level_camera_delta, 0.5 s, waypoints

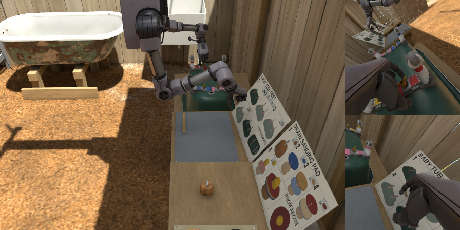R 308 943 1341, 0 100 0, 83 0 56, 30, tips 15 15 124, 23 77 125, 5 43 74, -11 40 66, -27 38 59. L 178 1058 2029, 1 100 0, -11 0 99, 30, tips 14 -15 124, 23 -78 126, 5 -43 74, -11 -40 66, -27 -37 60. Base. Camera 1111, -2 60 80, 100 3 0

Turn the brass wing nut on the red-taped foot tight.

R500500500500500500499t500500500i500500500m500500500r500501499l500500500 L505500531500500500499t500500500i500501500m500500500r500500500l500500500 B500500500
